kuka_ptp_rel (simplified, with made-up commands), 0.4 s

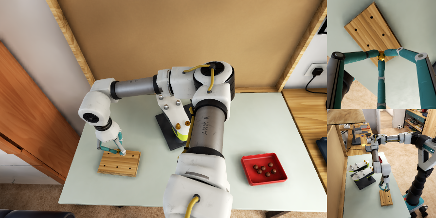R joints 88 32 -102 104 -96 77 -24, 442 -42 115, 0 0 -100, 12 -99 0, 14, tips 0 -13 198, 12 7 199, -11 7 199. Torso joints 383. Camera 39 -208 852, 61 -6 -79, -19 -98 -7

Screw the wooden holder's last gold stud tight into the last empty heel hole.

PTP_REL {A1 6.38, A2 12.03, A3 0.64, A4 3.77, A5 5.13, A6 3.48, A7 -32.13}
GRIP(0.5)
SET_torso({t1 -3.7})
